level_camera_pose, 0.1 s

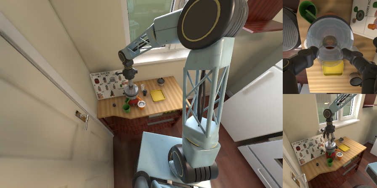R -94 615 562, 0 100 0, -17 0 99, 43, tips 0 -34 175, 30 95 176, 0 32 177, -30 97 176. Camera 919, 0 80 59, 100 0 0
R476654391500600500483500599043t500500500i500500500m500500500r500500500

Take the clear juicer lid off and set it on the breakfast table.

R476653390500600499479501598028t500536485m500447473r500499501
